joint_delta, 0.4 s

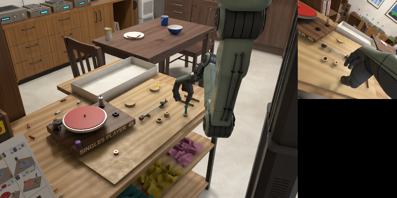R joints 75 4 111 28 -93 -38, 300 -392 122, 2 11 -99, 88 -48 -4, 37, tips 20 28 148, 31 84 150, 8 84 150, -13 48 80. Torso joints 734. Base. Camera 56 831 869, 28 -81 -52, -94 -33 0

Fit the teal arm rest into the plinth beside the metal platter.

R531504490520504371499t500500500i500499500m500500500r500500500 B500500500
